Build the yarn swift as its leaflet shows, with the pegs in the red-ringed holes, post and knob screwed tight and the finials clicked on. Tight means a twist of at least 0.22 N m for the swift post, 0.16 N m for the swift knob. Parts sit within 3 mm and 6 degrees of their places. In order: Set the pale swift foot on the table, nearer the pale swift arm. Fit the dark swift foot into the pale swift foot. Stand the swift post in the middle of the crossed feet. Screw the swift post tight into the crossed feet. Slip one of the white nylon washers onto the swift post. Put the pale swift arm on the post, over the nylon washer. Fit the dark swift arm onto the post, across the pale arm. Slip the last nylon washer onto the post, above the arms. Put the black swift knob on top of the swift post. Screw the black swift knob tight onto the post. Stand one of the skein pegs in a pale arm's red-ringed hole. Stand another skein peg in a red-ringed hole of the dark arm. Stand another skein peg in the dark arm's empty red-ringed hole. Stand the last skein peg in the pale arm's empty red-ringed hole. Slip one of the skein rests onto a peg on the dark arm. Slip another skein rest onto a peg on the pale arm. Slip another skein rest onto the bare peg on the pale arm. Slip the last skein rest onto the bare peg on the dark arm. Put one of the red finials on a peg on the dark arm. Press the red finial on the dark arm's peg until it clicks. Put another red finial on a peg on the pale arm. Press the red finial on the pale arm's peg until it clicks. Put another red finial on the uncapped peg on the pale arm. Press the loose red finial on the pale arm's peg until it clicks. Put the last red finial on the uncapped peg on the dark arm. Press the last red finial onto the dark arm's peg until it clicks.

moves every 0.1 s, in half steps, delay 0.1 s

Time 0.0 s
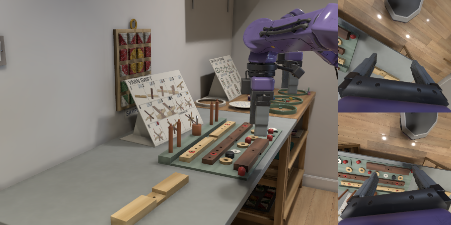C514 R601552547500600500489500401094e669539573 L555561462500600500489500401094e583501383

hold
R500496500 L500496500
R500486500e500488500 L500486500e500488500
R500472500e500472500 L500472500e500472500
R500456500e500456500 L500456500e500454500
R499440498e498442501 L499440498e502442499
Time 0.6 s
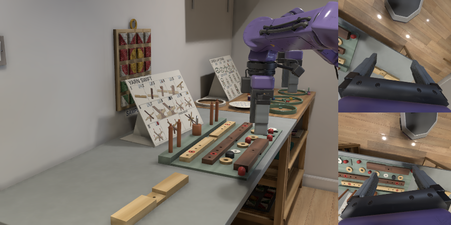C514 R601551547500600500489500401094e669538573 L555559462500600500489500401094e583500383

R501428498e498432501 L501430498e502436499
R499426498e499428498 L500426500e502434499
R500430500e500430500 L500430500e502434499
R500434500e500434500 L500434500e500436500
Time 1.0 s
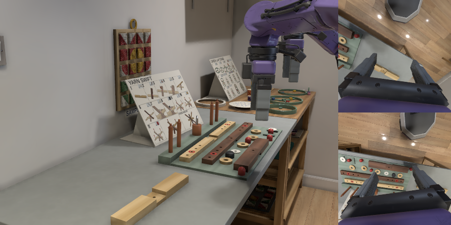C514 R601541547500600500489500401094e668529573 L555550462500600500489500401094e583491383

R500434500e500434500 L500434500e500436500
R500434500e500436500 L500436500e500436500
R500436500e500436500 L500436500e500436500
R500436500e500436500 L500436500e500436500
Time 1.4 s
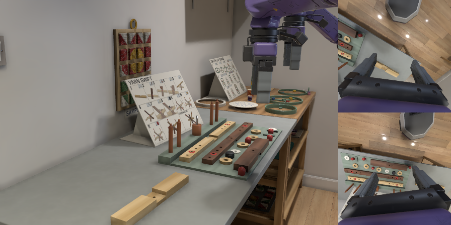C514 R601530547500600500489500401094e669516573 L555539462500600500489500401094e583479383

R500436500e500436500 L500436500e500436500
R500436500e500436500 L500436500e500436500
R500436500e500436500 L500436500e500436500
R500438500e500438500 L499440498e500438500
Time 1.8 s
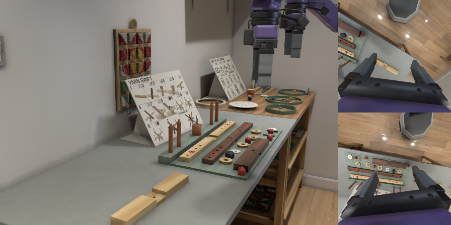C514 R601522547500600500489500401094e669509573 L555531462500600500489500401094e583472383

R501446498e500446500 L499448498e498442499
R501460498e502456501 L499460498e498452499
R499476498
R500488500
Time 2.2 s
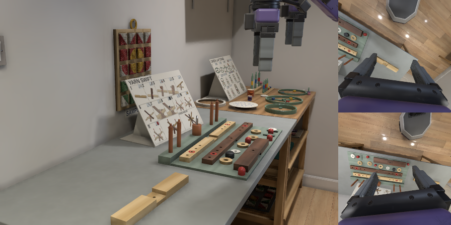C514 R601514547500600500489500401094e669501573 L555522462500600500489500401094e583464383

hold
hold
hold
L501496481500496500500
L498494457500490500500
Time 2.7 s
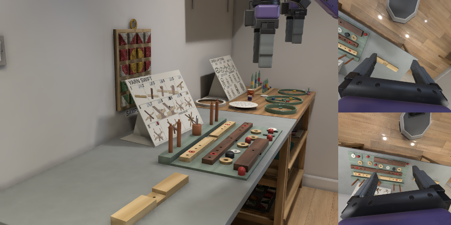C514 R601512547500600500489500401094e669499573 L555521462500600500489500401094e583462383

L492492417500478500500
L486490381500470500500
L485490354500462500500
L483490340500460500500
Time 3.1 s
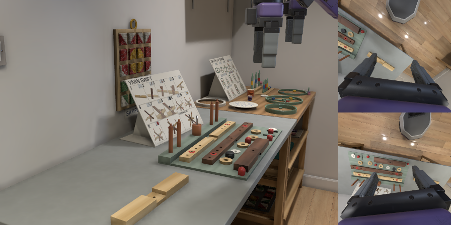C514 R601512547500600500489500401094e669499573 L553520451500600500499500400094e584461370

L483492336499458498500
L485496334499458498500
L485498334499456498500
L485500334498456499500
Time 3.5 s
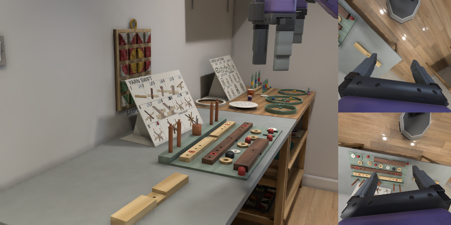C514 R601512547500600500489500401094e669499573 L550519427500600501520501402094e591462350

L484504332498456499500
L482506332498458499500
L483510334498458499500
L483512334498458501500
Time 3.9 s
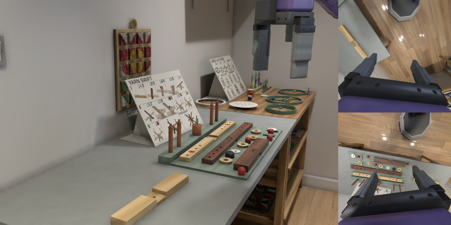C514 R601512547500600500489500401094e669499573 L548519405500600501539501408094e598465337

L483514334498456501500
L485516334498456501500
L485518334499456498500
L483522334499458498500
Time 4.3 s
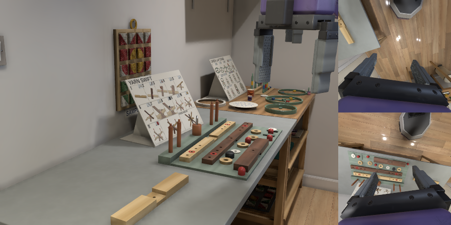C514 R601512547500600500489500401094e669499573 L545521381499600501558501419094e607472324

L483524334498458499500
L483524334498458499500e540560459
L483524334498458499500e533566463
L487524335498458499500e528570469
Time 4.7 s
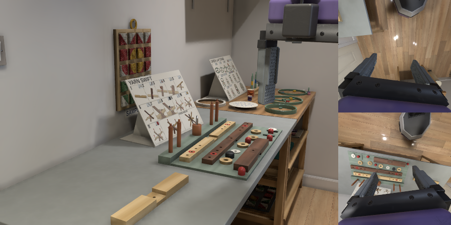C514 R601512547500600500489500401094e669499573 L542525354500600501576501435094e617483315

L510526341498458499500e534588467
L540528357498460499500e551606466
L583528392498466499500e570634467
L622526431498474501500e588642474
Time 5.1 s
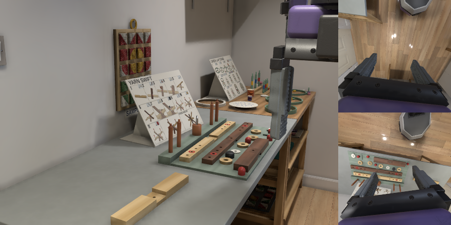C514 R601512547500600500489500401094e669499573 L543528331500600501588500452094e623498310

L648524463498480501500e606628486
L661522480500482500500e628600496
L666520483498482499500e645564506
L662516484498484499500e656536515
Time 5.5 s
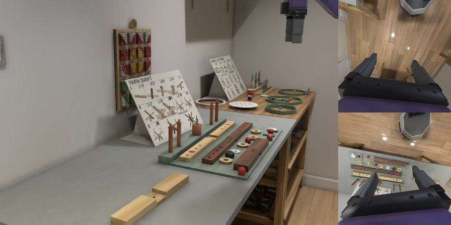C514 R601512547500600500489500401094e669499573 L560532325499600501592501460094e635513308

L640514486497488497500e639514520
L607510490497490497500e610500520
L567506495
L535502498
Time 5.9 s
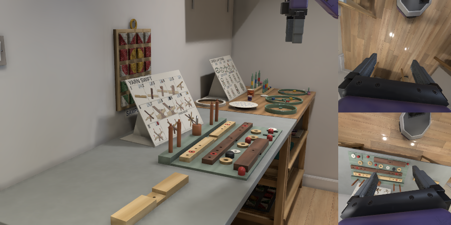C514 R601512547500600500489500401094e669499573 L583535322499600500594501467094e658519311

hold
hold
hold
hold
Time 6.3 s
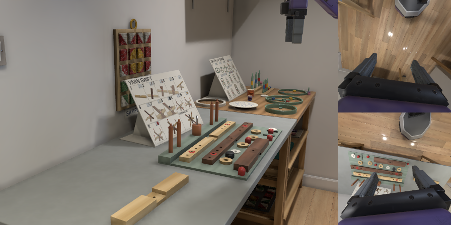C514 R601512547500600500489500401094e669499573 L586535322499600500595500468094e660518311

B501500499
B509500490
B523499473
B540498454
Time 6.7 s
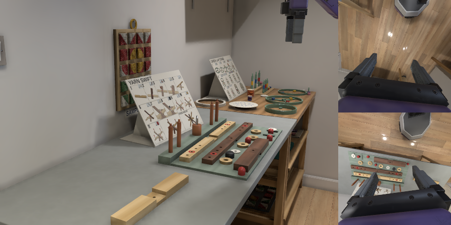C514 R602512548500600500487500401094e669499574 L584535323499600500594501466094e653518312

R487504506 L485502504 B552497440
L483502507 B558497435
R495504506 B558497435
B551497443
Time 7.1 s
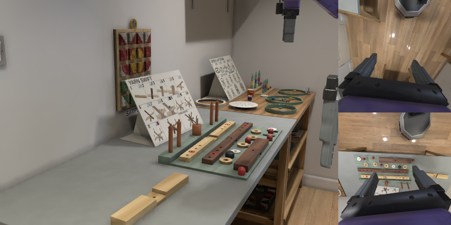C514 R599512559500600500473500404094e671499575 L549535340500600500588500453094e621518317

B538498456
R510498497 L510498497 B521499476
R507496496 L511498495 B512500492
R506496492 L512498490 B517500497
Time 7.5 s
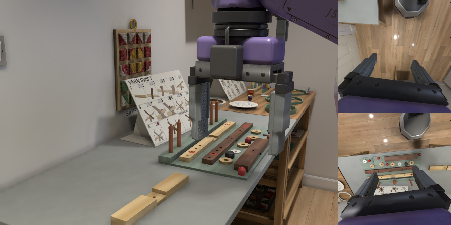C514 R599513571500600500461500408094e672499576 L520535360500600499582499442094e588518327

B532500493
R488502503 L492502502 B547499489
B556499486
B559499487
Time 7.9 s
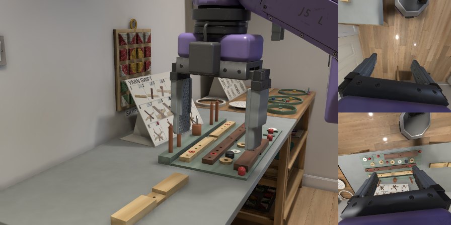C514 R591512575499600500459500409094e660499581 L508535366499600500580501440094e571518335

B554499489
B543499490
B528500494
hold
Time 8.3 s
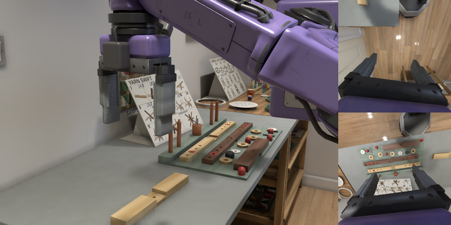C514 R575512586500600500456500410094e649499587 L486535379500600499578499438094e553518343

hold
hold
hold
hold
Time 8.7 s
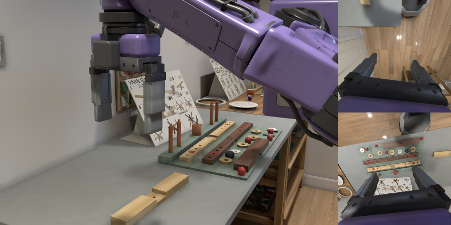C514 R574512586500600500456500410094e647499588 L485535379500600500578500438094e551518344

hold
hold
hold
hold
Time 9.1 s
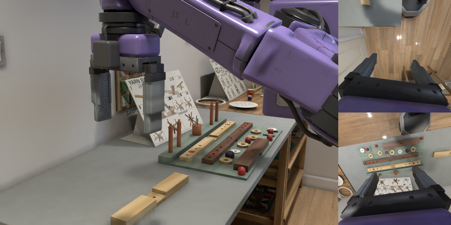C514 R574512586500600500456500410094e647499588 L484535380500600500578500438094e551518344

hold
hold
R480506502500496500500
R459512502500492500500
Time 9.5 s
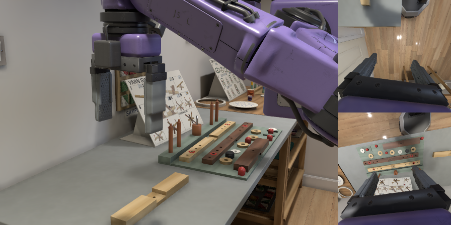C514 R574512586500600500456500410094e647499588 L485535380500600500578500438094e550518344

R426526490500484500500
R399542475500474500500
R389558447500466500500e400514537
R393568419500458500500e403510530
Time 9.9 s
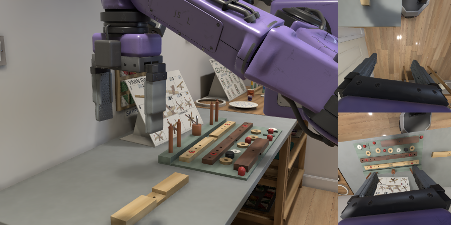C514 R564516585500600500463500407094e635501594 L485535379500600500578500438094e551518344

R403574397501456502500e405508524
R414578383501454502500
R419582380501454502500
R420584377501454502500
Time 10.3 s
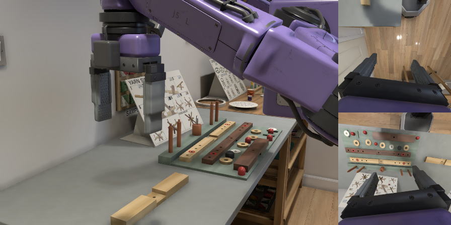C514 R549527571501600500484500401094e620503598 L485535379500600500578500438094e551518344

R421586379499454502500e378542502
R423588379499454502500e371552494
R423588379499454502500e365564481
R425590378499454502468e369570472
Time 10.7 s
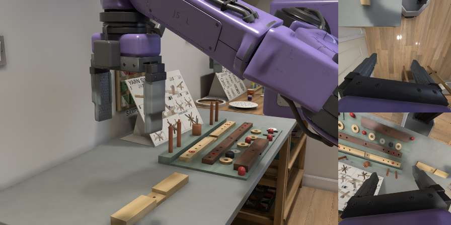C514 R539538556501600501505501400094e606507599 L485535380500600500578500438094e551518344

R425592380499454502500e371578456
R426598382498456501500
R427600384498458501500
R429602385498458501500e397590424
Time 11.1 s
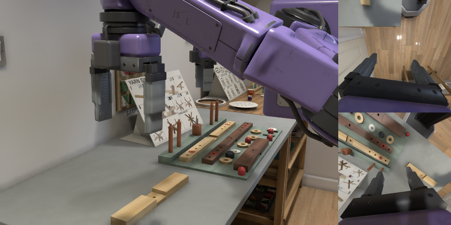C514 R527552539501600501528500404062e586517594 L485535379500600500578500438094e551518344

R430602387499458502500e409594416
R430602387499458502500e418596405
R430604387499458502500e429592398
R430604389499458502500e439590391
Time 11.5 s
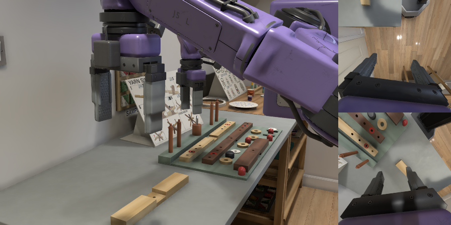C514 R515568520501600500550500413062e568533579 L485535379500600500578500438094e551518344

R430606389499458502500e447586384
R431608391499458502500e456580379
R431608391499460502500e462570376
R433610392499460502500e467558374
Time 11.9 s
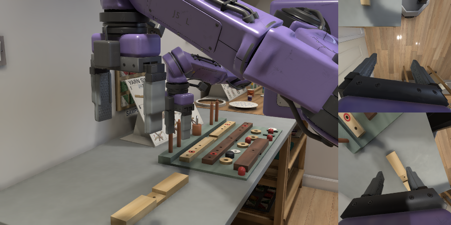C514 R506582506501600500565499424062e562542566 L485535379500600500578500438094e551518344

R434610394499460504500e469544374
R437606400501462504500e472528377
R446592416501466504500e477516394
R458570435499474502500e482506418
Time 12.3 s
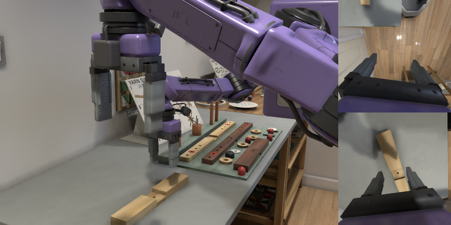C514 R495598491501600500579499438062e556550547 L485535379500600500578500438094e550518344

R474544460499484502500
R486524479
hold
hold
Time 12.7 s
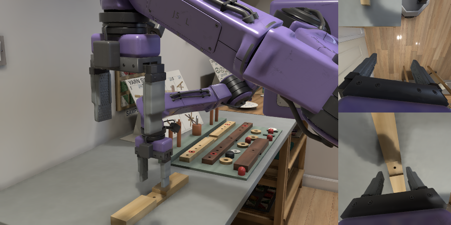C514 R490607482501600500585499448062e554550536 L485535379500600500578500438094e551518344

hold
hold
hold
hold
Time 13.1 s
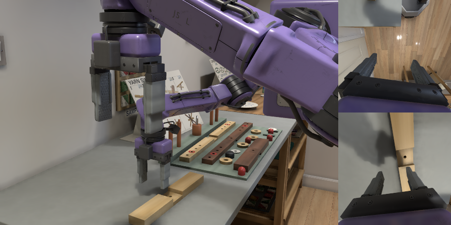C514 R490607482500600500585500448062e554550536 L485535379500600500578500438094e551518344

R524496503
R548494507
R567496510501502502500e534526546
R573500508e538528545
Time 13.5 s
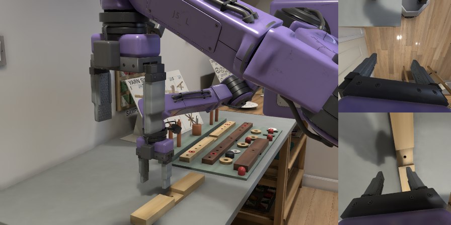C514 R493607483500600500585500448062e556552540 L484535379500600500578500438094e551518344

R558502506500502500500
hold
R517502501
hold
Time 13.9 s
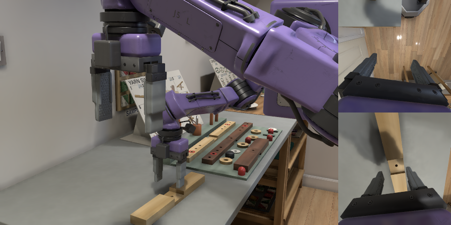C514 R501607483499600500585501447062e559554544 L485535380500600500578500438094e551518344

hold
hold
R502514501
R504528501
R504550501e513516494
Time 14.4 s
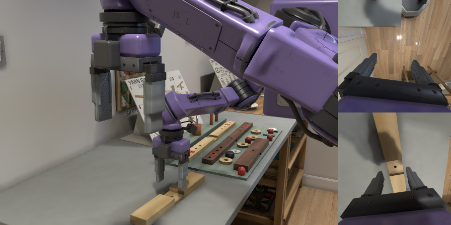C514 R502608483500600500585500447062e560555544 L485535379500600500578500438094e551518344

R504562501e516518491
R504564501e516518489
R502554501e512514490
R502536501
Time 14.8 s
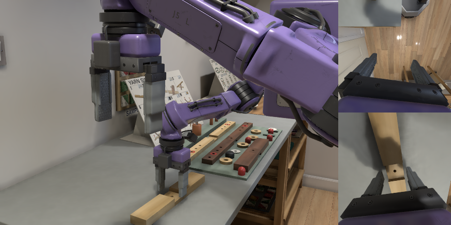C514 R502616484500600500585500447062e562557543 L485535379500600500578500438094e551518344

hold
hold
R500502500500500500460
R500500500500500500460
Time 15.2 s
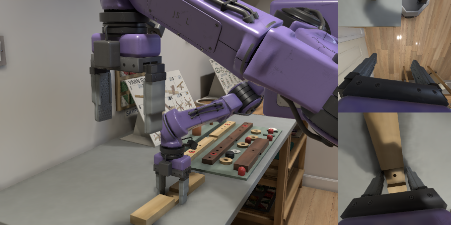C514 R503620484500600500585500447062e562558542 L485535379500600500578500438094e551518344

R500500500500500500460
hold
hold
hold
R500500500500500500490
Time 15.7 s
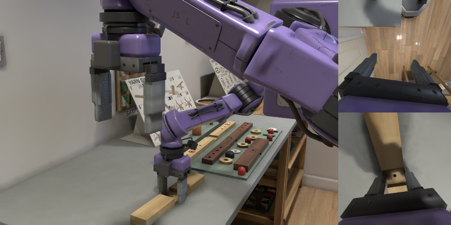C514 R503620484500600500585500447050e562558542 L485535379500600500578500438094e551518344

R500500500500500500490
R500500500500500500490
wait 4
R501482502
R499466504500496500500
R492456517500482500500e495488518
R488458531500468500500e495486524
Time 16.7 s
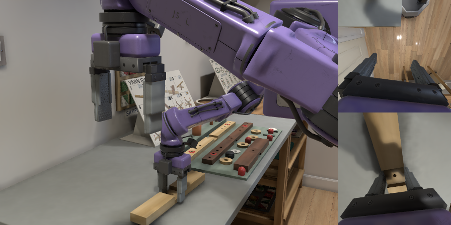C514 R503618484500600500585500448050e562557543 L485535379500600500578500438094e551518344

R483470542500454500500e498488528
R482480547500448500500e498488530
R480488552500446500500e500488529
R479492550500446500500e500486529
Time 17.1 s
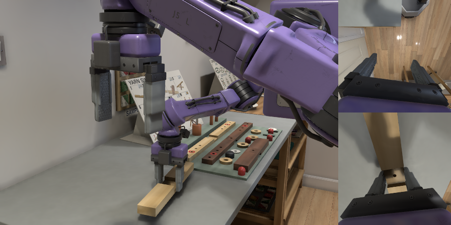C514 R500613490500600500595500468050e561556547 L485535379500600500578500438094e551518344

R480496552500446500500e502488527
R480498552500446500500e502488527
R482500551500446500500e503490524
R482502551500448500500e502490522
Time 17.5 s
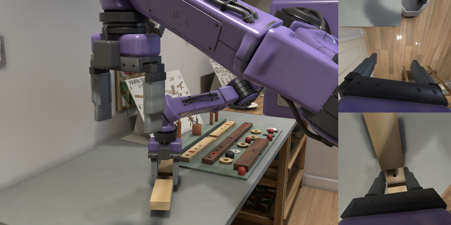C514 R497613497500600500600500496050e562554551 L485535379500600500578500438094e551518344

R485504542500456500500e503494518
R487504533500466500500
R492502521501478502500
hold
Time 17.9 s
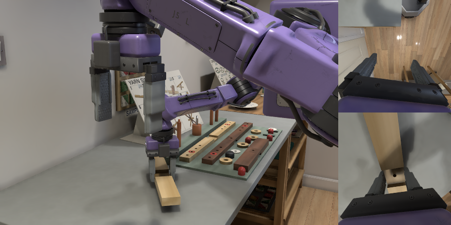C514 R495613503500600500598500518050e562553554 L485535380500600500578500438094e551518344

R499500504
R500500500500498500500
hold
R500498500
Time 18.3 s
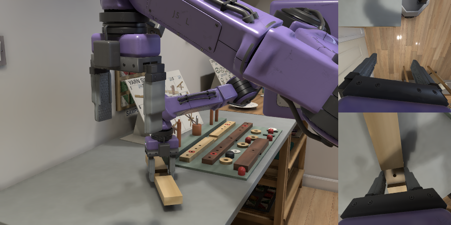C514 R495614504500600500598500522050e562552554 L485535379500600500578500438094e550518344

hold
R500500500
R502510499
R502524499
R502534499
